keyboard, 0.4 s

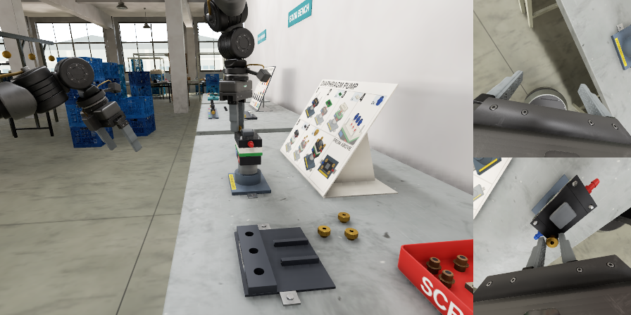R 0 143 755, 0 100 0, -41 0 -91, 27. L -311 187 734, 32 91 27, 81 -11 -58, 110. Base. Camera 298, -1 29 96, 100 2 0

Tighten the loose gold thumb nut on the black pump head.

R> d1 q39 x27
